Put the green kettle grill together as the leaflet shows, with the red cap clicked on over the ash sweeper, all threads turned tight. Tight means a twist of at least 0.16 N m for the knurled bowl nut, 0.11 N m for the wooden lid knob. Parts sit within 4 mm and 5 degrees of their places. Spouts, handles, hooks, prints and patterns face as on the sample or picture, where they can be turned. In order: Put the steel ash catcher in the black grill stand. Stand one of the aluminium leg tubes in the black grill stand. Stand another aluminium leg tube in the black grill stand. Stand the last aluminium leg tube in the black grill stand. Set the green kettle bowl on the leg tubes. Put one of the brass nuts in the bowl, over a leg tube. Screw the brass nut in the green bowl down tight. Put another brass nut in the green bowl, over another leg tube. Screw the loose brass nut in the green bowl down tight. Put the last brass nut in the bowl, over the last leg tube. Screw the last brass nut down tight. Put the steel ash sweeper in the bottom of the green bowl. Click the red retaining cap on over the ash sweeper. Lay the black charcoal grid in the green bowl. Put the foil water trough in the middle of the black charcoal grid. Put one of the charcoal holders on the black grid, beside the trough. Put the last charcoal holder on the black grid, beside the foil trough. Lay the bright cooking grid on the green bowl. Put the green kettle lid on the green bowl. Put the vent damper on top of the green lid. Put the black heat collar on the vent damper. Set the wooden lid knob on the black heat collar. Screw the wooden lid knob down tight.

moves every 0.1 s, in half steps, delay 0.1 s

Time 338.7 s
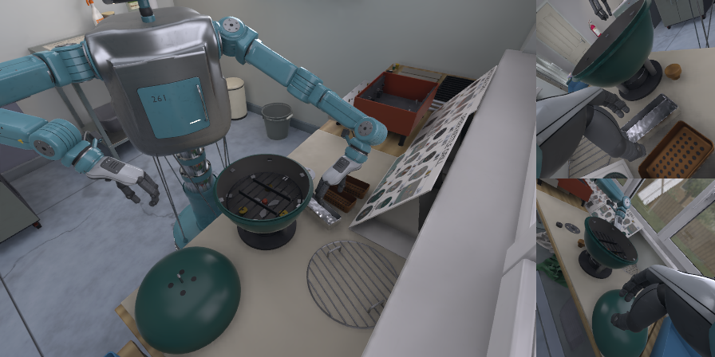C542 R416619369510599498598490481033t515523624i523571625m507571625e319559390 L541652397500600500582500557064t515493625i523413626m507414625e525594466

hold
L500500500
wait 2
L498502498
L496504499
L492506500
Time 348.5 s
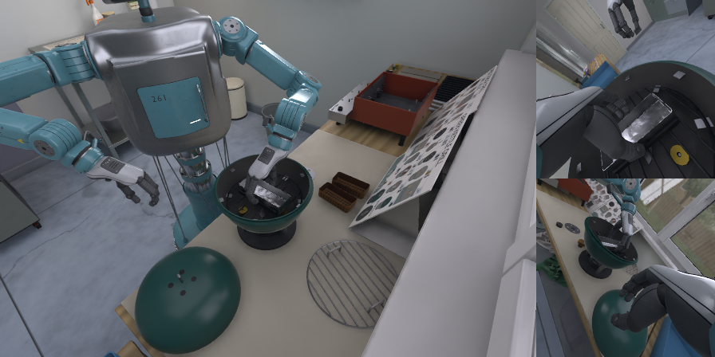C542 R416619369510599498598490481033t515523624i523571625m507571625e319559390 L490632385499600499565501576063t515492624i524414625m507414625e525599470

hold
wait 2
Lt500505501i500492499m500497500
Lt499519499i499478495m499485498
Lt499532492i498468489m499471492
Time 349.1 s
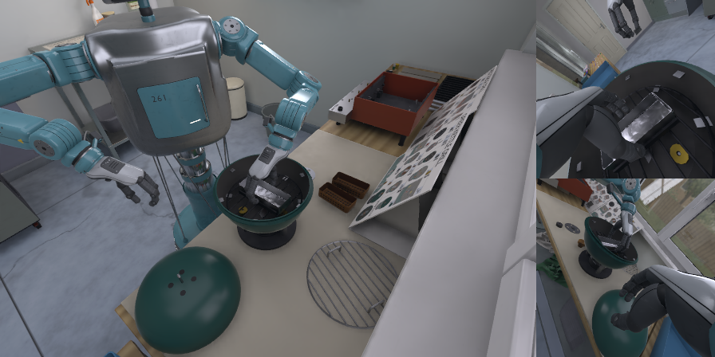C542 R416619369510599498598490481033t515523624i523571625m507571625e319559390 L491632386499600499565501576069t515495625i524410625m507413625e525599470

Lt500534485i497469486m498463485
Lt499526484i498477487
Li499486491m499485491
Lt501506494m499492495
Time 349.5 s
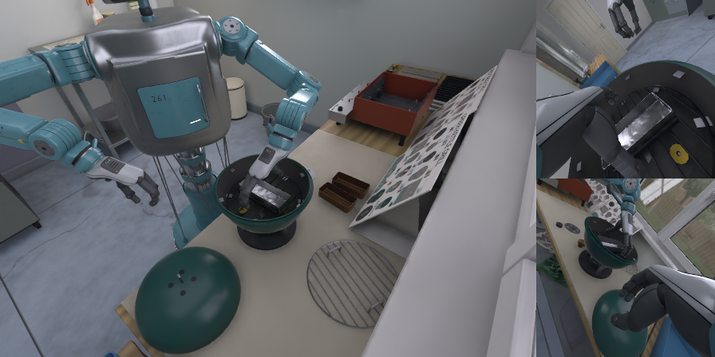C542 R416619369510599498598490481033t515523624i523571625m507571625e319559390 L491632386499600499565501576096t514533611i521374610m505375612e525599470

Lt501502497
hold
L500494500
L502484502t500497503i500504503m500503503
